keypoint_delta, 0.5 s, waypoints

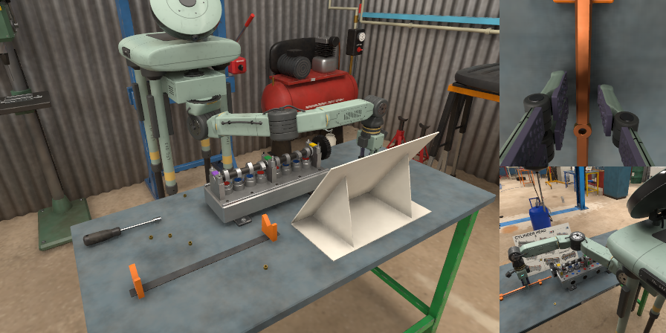R 432 622 1143, 0 100 0, -50 0 86, 28. Base. Camera 652, -1 47 88, 100 3 0

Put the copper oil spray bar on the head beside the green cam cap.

R500500500489500518511500482 B500500500
